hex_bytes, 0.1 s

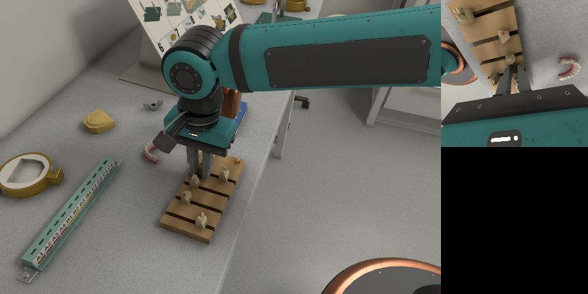R -24 489 441, 0 100 0, -93 0 37, 15. Camera 522, 2 70 71, 100 -3 0

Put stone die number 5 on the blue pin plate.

7FA801794800800800EC3
